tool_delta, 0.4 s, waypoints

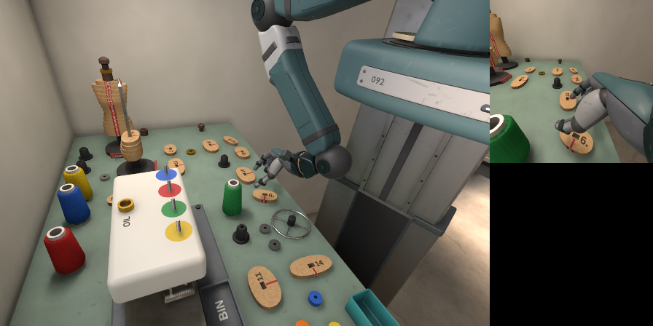R 67 412 577, -64 77 7, -2 -11 99, 36, tips 15 12 124, 15 82 125, 6 44 74. Base. Camera 478, 4 54 84, 100 -7 0

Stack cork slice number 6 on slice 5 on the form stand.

R461475502496515522501t500499500i500500500m500500500
